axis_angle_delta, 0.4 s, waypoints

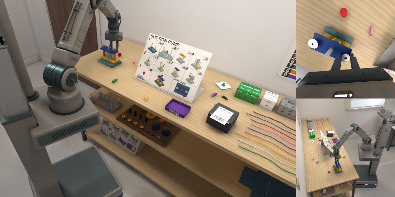R 506 340 121, 0 -1 -100, 76 -65 0, 26. Base. Camera -116 -840 751, 49 61 -62, 81 -58 7

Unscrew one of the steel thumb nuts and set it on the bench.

position: 0.1 -0.1 -0.1; rotation: 0.01 0.01 1.00 53.7; gripper: 0.0
base: 0.0 0.0 0.0
